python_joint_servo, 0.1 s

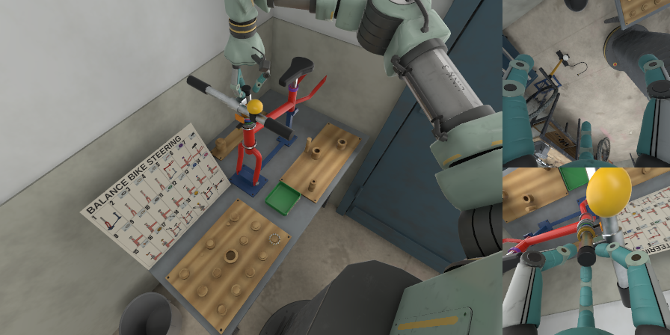R joints 110 44 -112 63 -109 110 125, 588 -404 451, 0 0 -100, 82 57 0, 31, tips 0 -23 147, 20 11 147, -20 12 147. L joints 135 59 -106 102 -114 137 -97, 408 349 594, 0 0 -100, 0 -100 0, 142, tips 0 82 147, 71 -41 147, -71 -41 147. Torso joints 486. Base. Camera 246 47 897, 34 -45 -82, -82 -57 -3
right.servo_j([1.928, 0.773, -1.948, 1.094, -1.910, 1.919, 2.185])
right.gripper.move(0.031)
right.move_thumb(0.000, -0.023, 0.147)
right.move_index(0.020, 0.011, 0.147)
right.move_middle(-0.020, 0.012, 0.147)
left.servo_j([2.352, 1.025, -1.846, 1.788, -1.995, 2.388, -1.693])
left.gripper.move(0.142)
left.move_thumb(0.000, 0.082, 0.147)
left.move_index(0.071, -0.041, 0.147)
left.move_middle(-0.071, -0.041, 0.147)
torso.move(0.486)
base.move(0.000, 0.000, 0.000)

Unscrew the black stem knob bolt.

right.servo_j([1.926, 0.770, -1.942, 1.090, -1.916, 1.925, 2.739])
right.gripper.move(0.026)
right.move_thumb(0.000, -0.018, 0.147)
right.move_index(0.016, 0.009, 0.147)
right.move_middle(-0.016, 0.010, 0.147)
left.servo_j([2.355, 1.024, -1.848, 1.785, -1.996, 2.391, -1.696])
torso.move(0.485)
